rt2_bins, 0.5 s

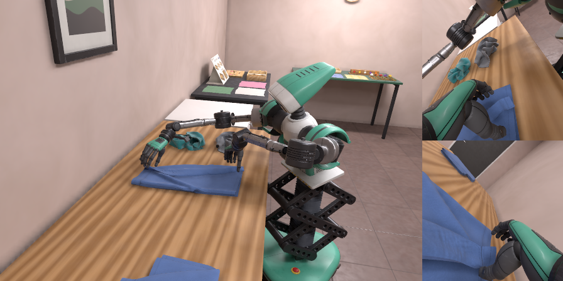R 776 -162 851, 42 16 -89, 58 72 40, 75, tips 15 1 124, 21 92 125, 4 92 125, -12 92 121, -27 90 109. L 386 -57 847, 0 0 -100, 14 99 0, 75, tips 15 -2 124, 21 -92 125, 4 -92 125, -13 -92 122, -28 -94 108. Base. Camera 974 1170 1540, -32 -86 -39, -94 33 3

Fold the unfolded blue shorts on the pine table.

0 125 130 147 108 153 127 54 128 128 128 128 128 128 128 128 128 128 128 128 128 128 128 135 153 160 128 128 145 55 128 128 128 128 128 128 128 128 128 128 128 128 128 128 128 128 128 128
